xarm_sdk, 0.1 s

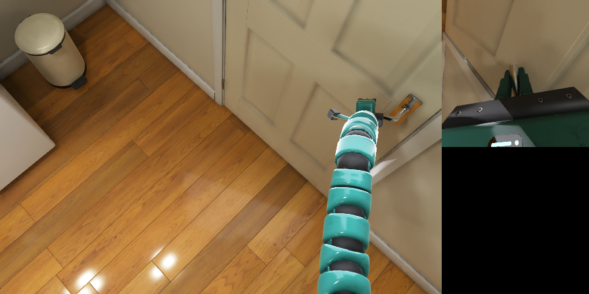R 883 -470 953, 57 -42 -70, 79 6 61, 16. Camera 382 -28 2007, 35 0 -94, 0 -100 0
arm.set_servo_cartesian([882.5, -470.1, 953.1, 139.1, 21.7, 76.5])
arm.set_gripper_position(122)

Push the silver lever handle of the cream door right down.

arm.set_servo_cartesian([879.2, -474.3, 948.4, 140.0, 22.7, 76.4])
arm.set_gripper_position(0)
